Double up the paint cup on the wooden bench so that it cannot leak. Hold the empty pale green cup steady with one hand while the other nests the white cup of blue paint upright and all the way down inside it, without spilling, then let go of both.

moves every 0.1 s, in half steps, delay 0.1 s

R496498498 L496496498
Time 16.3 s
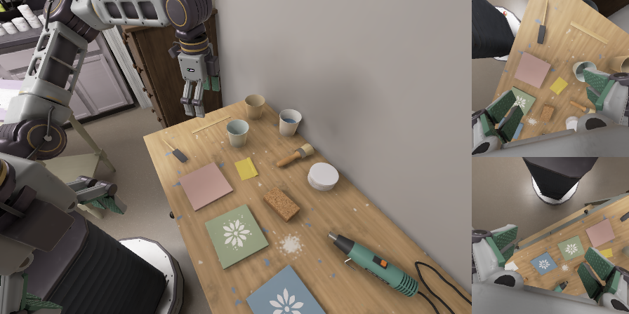C551 R446570271499600501528500596112e387531191 L474592376499600500528500596112e384550419

Re496492507
Re483480514
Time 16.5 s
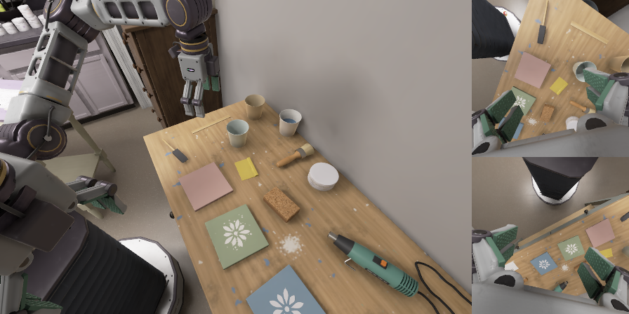C551 R446570271499600501528500596112e387531191 L474592376499600500528500596112e384550419

R496496498e473470520
Re472470521
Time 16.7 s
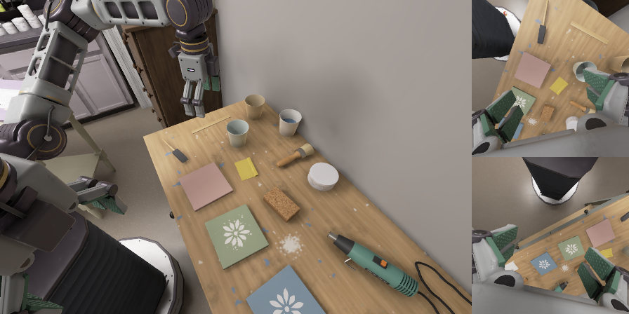C551 R446570271499600501528500596112e385529192 L474592376499600500528500596112e384550419

Re473470524
Re472472526
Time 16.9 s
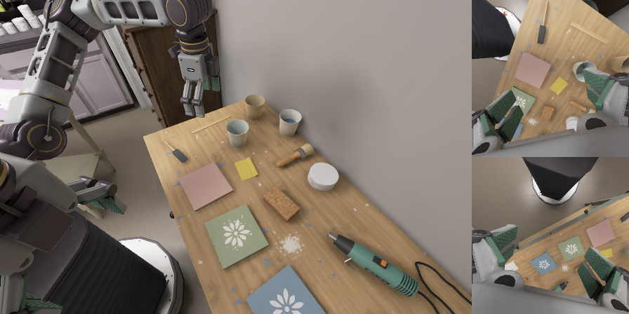C551 R446570271499600501528500596112e382526194 L474592376499600500528500596112e384550419

Re473472528
R497496496e473474528
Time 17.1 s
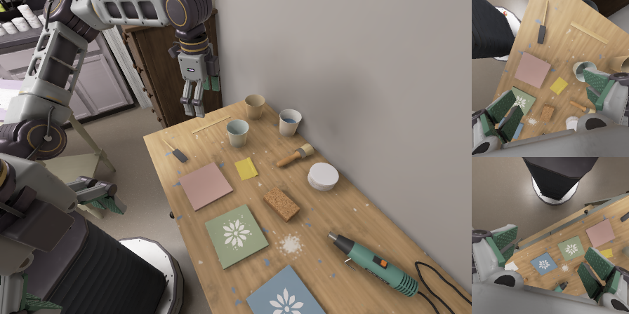C551 R446570271499600501528500596112e377521198 L474592376499600500528500596112e384550419

Re472474530
Re474476531
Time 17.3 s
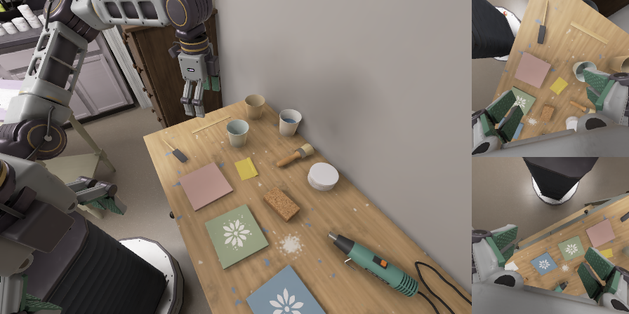C551 R446570271499600501528500596112e375520199 L474592376499600500528500596112e384550419

Re475478534
Re475480537
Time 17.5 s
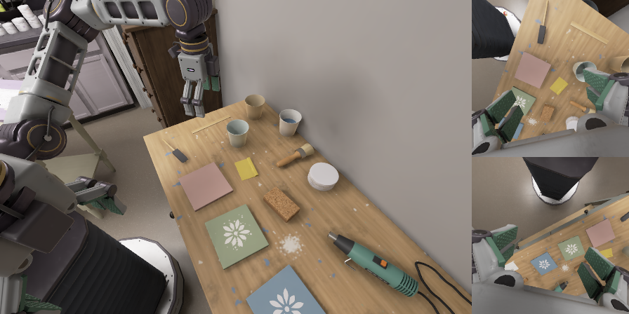C551 R446570271499600501528500596112e372517202 L474592376499600500528500596112e384550419

Re475482537
R498498499500502500500e484488533 L497498501500502500500
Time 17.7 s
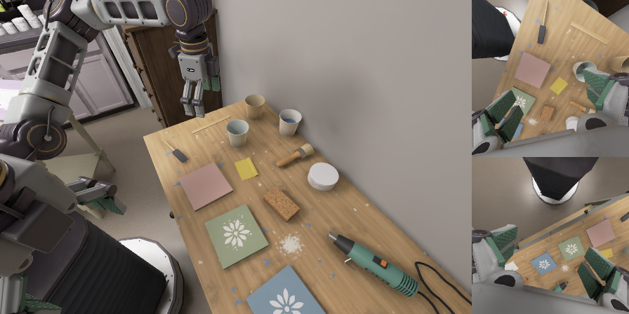C551 R446570271499600501528500596112e369514206 L474592376499600500528500596112e384550419

R502508505503510504500e513504518 L499498502500506500500
R507518516504518509500e542520503 L500502504501514503500
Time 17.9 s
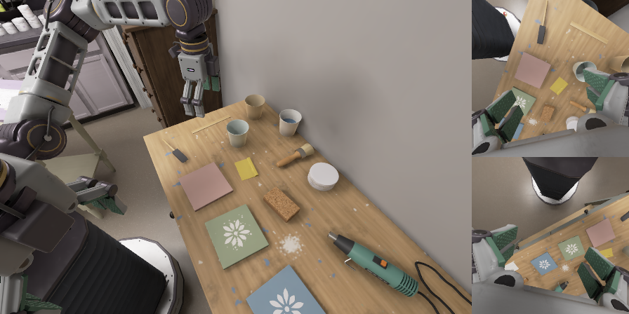C551 R446570272499600501529500596112e366513209 L474592377499600500529500596112e385550419

R514530524506526515500e564532496 L504506509503526506500
R519538531508536518500e565534506 L508510514505536507500
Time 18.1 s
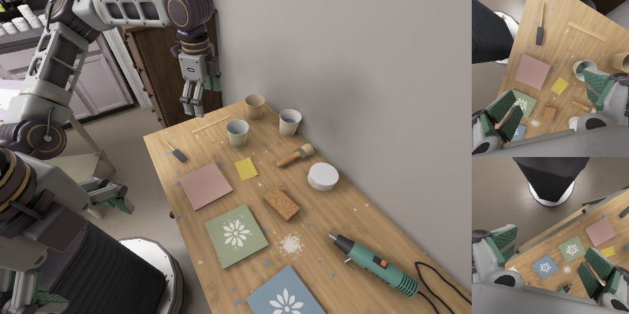C551 R448573275493600503539500592112e373516209 L475593378497600501538500592112e386551419

R524548540512544520500e558532518 L509512516505544507500
R525554546516550520500e554532523 L507512520507550508500
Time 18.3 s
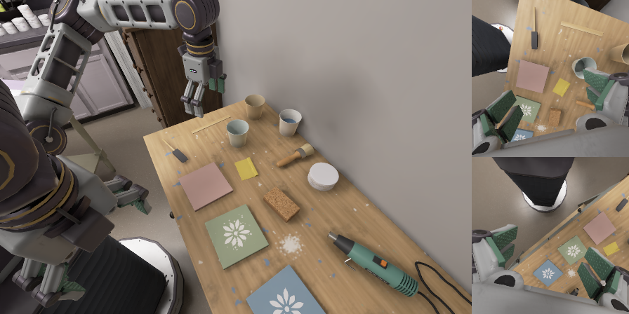C551 R451579279486599509554500584112e379519210 L477595380494600504553500585112e388552419

R523556549519550520500e549534515 L506512522507552508500
R524556547522552519500e545534509 L508514523510552508500
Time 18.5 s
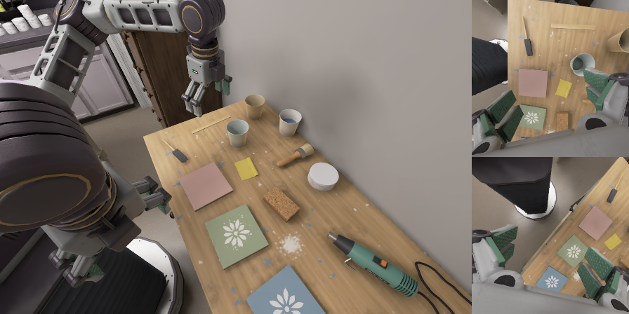C551 R453584283482597516566500575112e382521212 L477596382492600506565500576112e390552419

R527554547524552518500e540532502 L509514521511552506500
R529556548526552514500 L510516519511552506500
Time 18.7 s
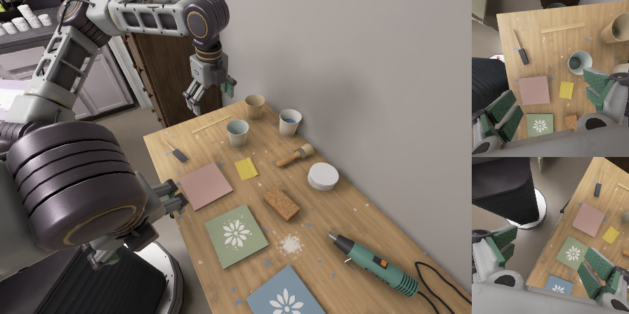C551 R456590289479594527579500562112e386524212 L479598384491599511578500562112e391553419

R529556548528552511500 L511516522511552506500
R530556549529552509500 L511518522511554504500
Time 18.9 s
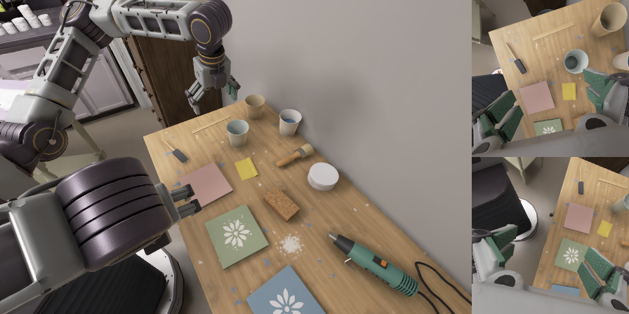C551 R460596294480590539589500545112e390527212 L480600386491598516589500546112e393554419

R530554549528552506500e521522486 L509518521512552502500
R530556549529552505500e518520487 L509520521513552501500
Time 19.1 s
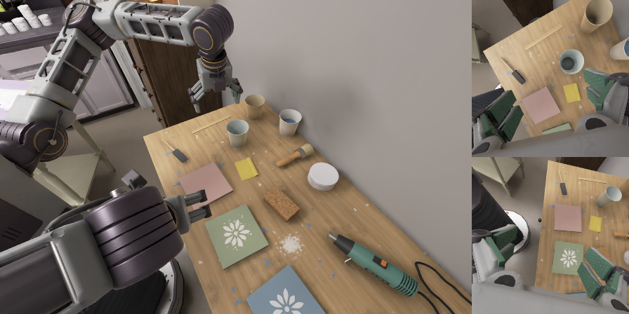C551 R463602300485584552596500527112e392530210 L482603389494597522596500527112e394555419

R529554548530552500500e518522485 L511518522512552500500
R529554548531552497500e520526484 L512520520512552500500
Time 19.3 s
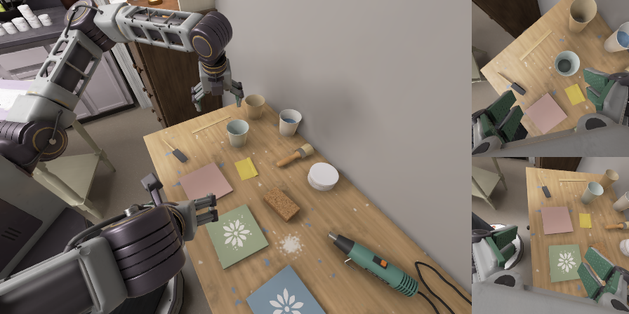C551 R467609305494579562600501509112e394532209 L483605391498596527600500508112e394557420

R530552546531552494500 L512522520513552498500
R531548542529550493500 L511522517513550498500e487518511
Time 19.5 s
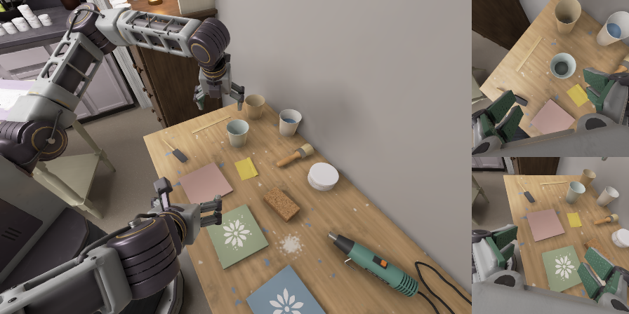C551 R470615311507571570599500489112e396534207 L485608394504595530599500488112e393559422

R529548543528548490500 L511524517511548497500e483516511
R525546541525546488500 L509522516511546497500
